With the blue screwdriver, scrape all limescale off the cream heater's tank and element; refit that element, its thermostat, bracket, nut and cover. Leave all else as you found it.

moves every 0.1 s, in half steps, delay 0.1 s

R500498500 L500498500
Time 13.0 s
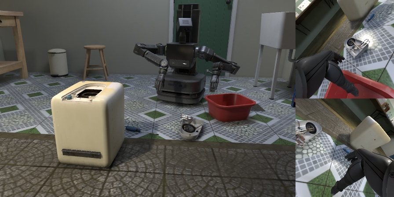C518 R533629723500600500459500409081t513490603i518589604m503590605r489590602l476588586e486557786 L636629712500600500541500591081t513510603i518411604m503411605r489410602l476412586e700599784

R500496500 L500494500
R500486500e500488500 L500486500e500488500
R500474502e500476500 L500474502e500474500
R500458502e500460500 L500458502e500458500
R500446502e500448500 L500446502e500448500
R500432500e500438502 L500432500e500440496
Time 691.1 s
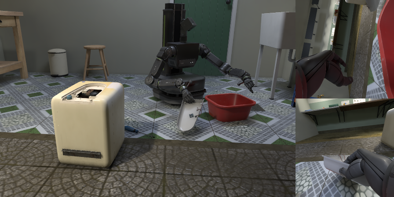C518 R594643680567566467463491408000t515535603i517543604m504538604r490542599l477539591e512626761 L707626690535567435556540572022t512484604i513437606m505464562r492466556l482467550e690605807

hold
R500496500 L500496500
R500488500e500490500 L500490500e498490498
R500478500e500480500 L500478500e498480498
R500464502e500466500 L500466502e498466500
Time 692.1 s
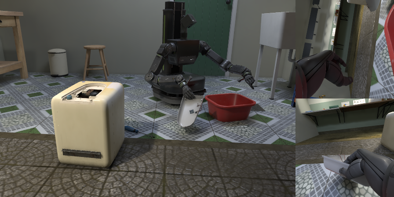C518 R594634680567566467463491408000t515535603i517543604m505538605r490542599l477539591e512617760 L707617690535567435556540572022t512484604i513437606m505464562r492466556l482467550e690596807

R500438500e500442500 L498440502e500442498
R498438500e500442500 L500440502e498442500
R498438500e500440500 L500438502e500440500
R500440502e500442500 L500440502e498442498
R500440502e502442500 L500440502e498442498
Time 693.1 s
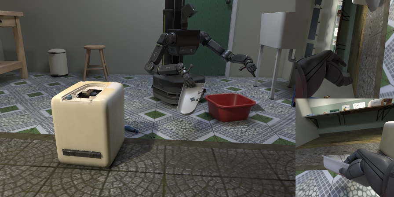C518 R594610680567566467463491408000t515534603i517543604m506538605r490542599l477539591e512594760 L707593690535567435556540572022t512484604i513437606m505464562r492466556l482467550e690573807

R500436502t497534479i498472481e500440500 L500438502e500440498
R500440502e502442500 L500440502e498440500
R500440500e502442500 L500440502e498440498
R500440500e502442500 L500438502e498440498
R500438500e502440500 L500438502e498440498
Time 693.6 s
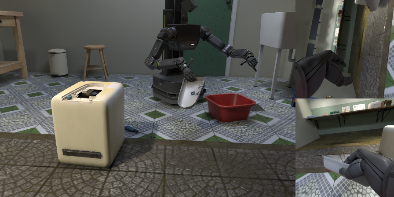C518 R594599680567566467463491408000t515534603i517543604m506538605r490542599l477539591e512583760 L707582690535567435556540572022t512484604i513437606m505464562r492466556l482467550e690562807

R500444502e502442502 L498444502e496442498
R500452502e502446504 L498454502e494446497
R500466502e502460502 L500468502e496460498
Re502478502 L500480502
hold
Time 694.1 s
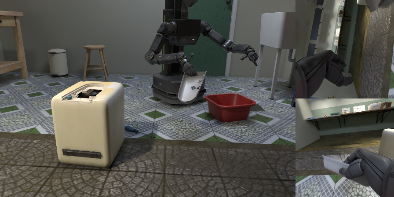C518 R594589680567566467463491408000t515534603i517543604m506538605r490542599l477539591e512572760 L707572690535567435556540572022t512484604i513437606m505464562r492466556l482467550e690551807

hold
hold
L500496500
hold
hold
R514494504507498491500 L502494516498498514500
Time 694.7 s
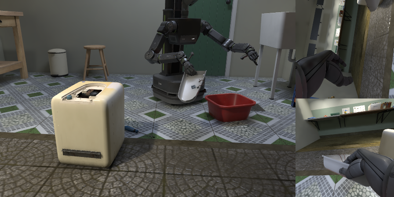C518 R594588680567566467463491408000t515534603i517543604m506538605r490542599l477539591e512571761 L707571690535567435556540572022t512484604i513437606m505464562r492466556l482467550e690550807

R529492507514496480500 L505490531499494528500
R543488511522494468500 L507486543497490540500
R549486514526494465500 L508482549499488546500
R549482514526492463500 L510480553498486548500
R551480516528492463500t498534478i498473481 L512478556498486548500
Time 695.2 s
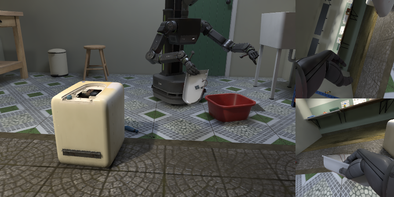C518 R600587681576560474465505406000t515534603i517543604m506538605r490542599l477539591e515572760 L708570695526572435546550574022t512484604i513437606m505464562r492466556l482467550e692552812

R549478516528494463500 L515474558496486548500
R549476516528494463500e518500486 L515472562496486548500
R547472513528494463500 L519468565496486548500
R545470515528494463500 L518466569499484546500
R545468515528494463500 L522462571499484546500
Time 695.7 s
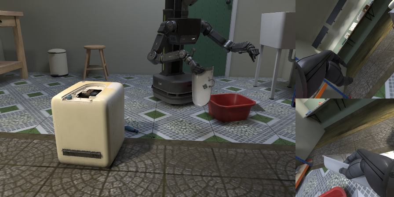C518 R610583685590543488473531409000t515534603i517543604m506538605r490542599l477539591e518572757 L710565706508576436520562576022t512484604i513437606m505464562r492466556l482467550e696554823

R543466515528494463500 L522460575499484546500
R541464513530494463500 L521456579498484548500
R539462513530494465500 L521452583499482546500
R539458513530494465500 L520446587499482546500
R539456513530494465500 L518442591499480546500
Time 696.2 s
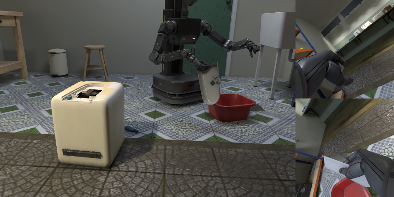C518 R618576687598521498487554417000t515534603i517543604m506538605r490542599l477539591e522573755 L714558721491575435491564576022t512484604i513437606m505464562r492466556l482467550e699554837

R537454512530496465500 L515438594499480546500
R535454512532496465500i497474482 L513436596499480546500
R533454512532494465500m499491495l502500500 L507432599499480544500
R531452510532494465500e523500489 L502428601499478544500
R529450509532494465500i497474483m499492496l502500500 L494424604499476544500
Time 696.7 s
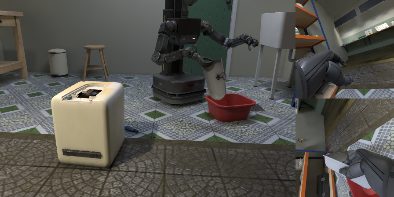C518 R626567690600498503504571430000t515534603i518543604m505539605r490542599l478539591e528574754 L717546739478570432462558572022t512484604i513437606m505464562r492466556l482467550e702549855

R527450507534494466500m501495497 L489424599499478542500
R525448507534494466500 L488442573501484530500
R523448507534494466500
R522446505534494468500m500492496l499501500
R522446505534494468500t500534478m500491495l498501500 L497494506
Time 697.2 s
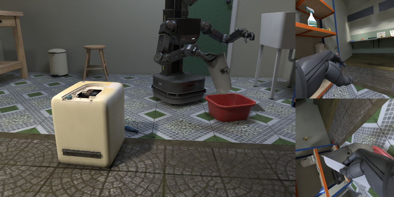C518 R631557691597475504524582448000t514534603i518542604m504540605r490542599l480539591e533574752 L715534755471563429441547566022t512484604i513437606m505464562r492466556l482467550e701543871

R520444504534494468500
R518446502536494468500
R516444502536492468500m502493496l500501500
R514444500536492470500
R512444499536492470500
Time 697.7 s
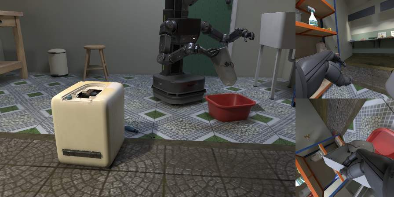C518 R635546692589454499543585469000t513534604i518541604m503540606r490542599l479540590e539574752 L715533756470563429440546566022t512484604i513437606m505464562r492466556l482467550e701542872

R512444499536492470500m500489494l498501501
R510442497536492470500i497477484m499487492
R510444497538492470500
R508444497537492472500t503536477m501490494l501500500
R507444495537492472500
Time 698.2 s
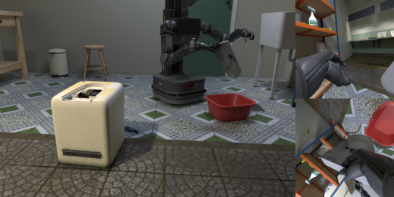C518 R637535691579439491560579492000t511533604i518540603m503541606r490542599l478541591e546574751 L715533756470563429440546566022t512484604i513437606m505464562r492466556l482467550e701542872

R505446494537490472500
R505446493537490472500m500488494l498500500
R505446493539490472500l499500500
R505448491539490472500e521490488
R503448490539490474500m500487492l501499500e510486481
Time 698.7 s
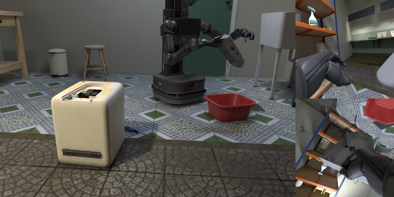C518 R638524689568430478573567515000t512533604i518539603m505542606r490543600l478541591e552573750 L715533756470563429440546566022t512484604i513437606m505464562r492466556l482467550e701542872

R501448490539488474500e508486481
R501450490539488474500e514488485
R501450488539488474500m501489494e512486483
R501452488539488474500e506484481
R499452488539486476500e508484481
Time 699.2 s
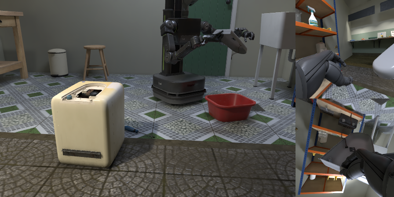C518 R639515687558427464581547536000t511532604i518539603m503541606r490542600l479541591e554571746 L715533756470563429440546566022t512484604i513437606m505464562r492466556l482467550e701542872

R499454488539486476500e516488486
R500454486539486476500t505537477e529490493
R500454486539486476500e518486488
R499456488539486478500e476472465
R497468490528490485500e460472463
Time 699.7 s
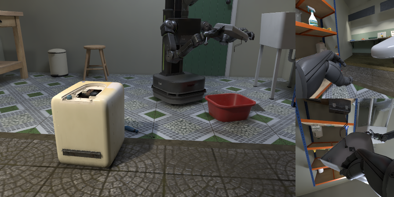C518 R639506684551430450582523553000t511532604i517539603m503542606r490542600l479541591e557568744 L715533756470563429440546566022t512484604i513437606m505464562r492466556l482467550e701542872

R497484494517494490500e465480472
Re483490488
Rt506537476r500500501l499500500
hold
R498498502502500500500
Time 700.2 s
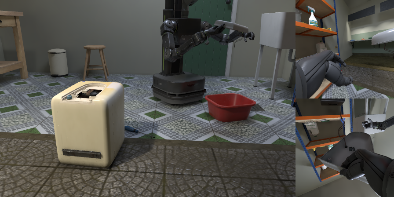C518 R639503682549433444580510559000t511532604i517539603m503542606r490543600l479541591e552564739 L715533756470563429440546566022t512484604i513437606m505464562r492466556l482467550e701542872

Ri498479485m502488493r500499500
hold
hold
hold
hold
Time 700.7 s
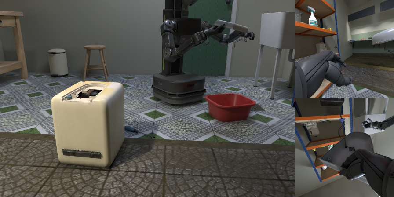C518 R639503682550434444580510559000t511532604i517539603m503542606r490542600l479541591e551564738 L715533756470563429440546566022t512484604i513437606m505464562r492466556l482467550e701542872

hold
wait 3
B499499500
B496495498
Rt507537476r500499500l499500500 B490490496
B484484494
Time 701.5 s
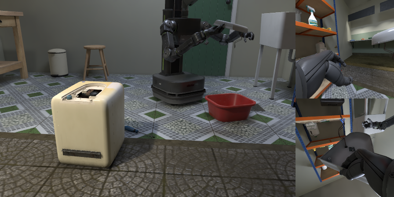C518 R637503682549434443581511558000t511532604i517539603m503542606r490542600l479541591e550564738 L714534755470563429440546566022t512484604i513437606m505464562r492466556l482467550e701542872

R496496502 B479479492
B474474489
B469469487
B465464485
B461460484
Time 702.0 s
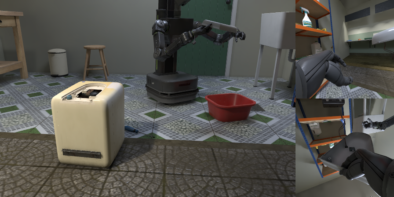C518 R613503685547434442583510555000t512532604i517539603m503542606r490542600l478541591e531564744 L692533756467563430443546568022t512484604i513437606m505464562r492466556l482467550e686542872

Rm502487492 B457457483
B453455482
B451452480
Rt507537476m502486491 B450450479
B449449479
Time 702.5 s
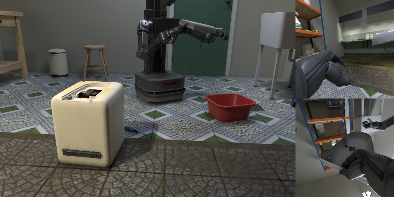C518 R571502693543434439586510550000t512532604i517539603m503541606r490542600l478541591e494564756 L655533758463563432447546572022t512484604i513437606m505464562r492466556l482467550e657542874

B447448479
B447448479
Rm502487492l500499500 B448449479
B450450479
B451452480
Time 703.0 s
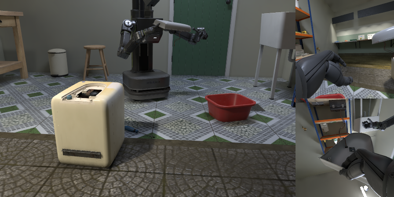C518 R523503704538434436590510543000t512532604i517539603m503541606r490542600l478541591e451564774 L611533763458563435453546576022t512484604i513437606m505464562r492466556l482467550e622542879

B454454481
R500496502500500498500 B457457483
R500498500 B460460484
B464465485
B469469487
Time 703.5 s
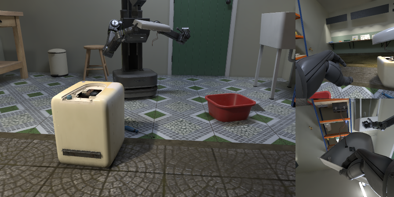C518 R483503717534434433592510537000t513532604i517539603m503541606r490542600l478540591e415564792 L575533770453563438458546578022t512484604i513437606m505464562r492466556l482467550e593542885

B474474489
Rm502486491 B479478492
B484484494
B489489496
hold
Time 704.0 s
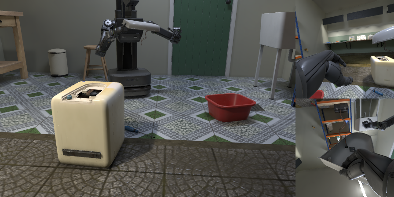C518 R463503725532434432594510534000t512532604i517539603m503541606r490541600l478540591e396564803 L557533774451563440461546580022t512484604i513437606m505464562r492466556l482467550e577542889

B499496499
B501493498
B502486496
B503478494
B503471492
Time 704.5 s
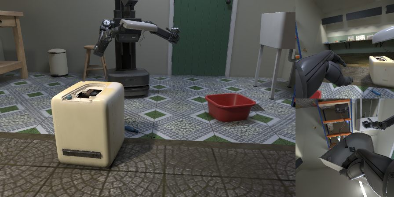C518 R457502724531434432594510533000t512532604i517539603m503541606r490541600l478540591e391564804 L552533772451563440461546580022t512484604i513437606m505464562r492466556l482467550e573542888

B504465490
B505460489
Ri498479486l498500500 B505454487
B506449486
B506444484
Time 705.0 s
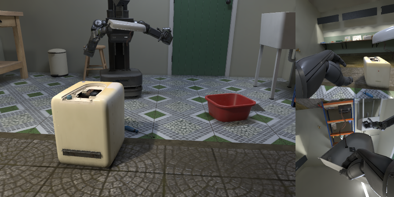C518 R431503717528434431595510529000t512532604i517539603m503541606r490541600l478540591e370564799 L527534761448563442465546582022t512484604i513437606m505464562r492466556l482467550e555542877

B507440483
B507436482
B507432481
B507429481
B508428480
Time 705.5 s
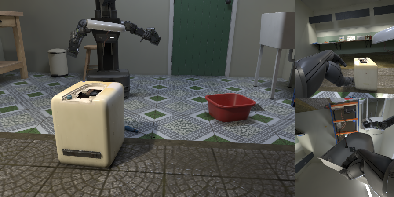C518 R388503707524434429597510523000t512532604i517539603m503541606r490541600l478540591e334564794 L487533746445563446470546584022t512484604i513437606m505464562r492466556l482467550e523542860

B508427480
B508425479
B508425479
B508425479
B508426479
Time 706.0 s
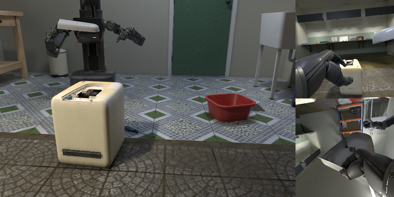C518 R338503700518434427598510515000t512532604i517539603m503541606r490541600l478540591e290564790 L439533730441563450477546586022t512484604i513437606m505464562r492466556l482467550e484542842

B508428480
B508431481
B507434482
B507437482
Rt507538475m502485490 B506440483
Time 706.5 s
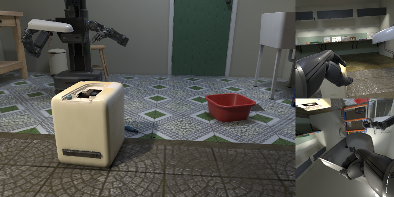C518 R290503696513434426599510508000t512532604i517539603m503541606r490541600l478540591e248564789 L393533719437563454483546587022t512484604i513437606m505464562r492466556l482467550e445542827

B506444485
B506450486
B505456488
B504461489
Rm502484489l499500501 B504467491
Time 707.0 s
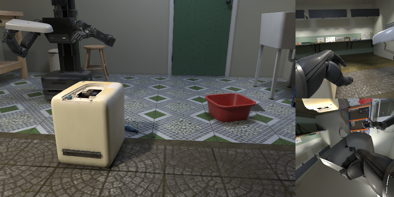C518 R254503695509434426599510503000t513532604i517539603m503541606r490541600l478540591e216564791 L359533713435563458487546588022t512484604i513437606m505464562r492466556l482467550e415542818

B504473492
B503480495
B501487497
B500494498
hold
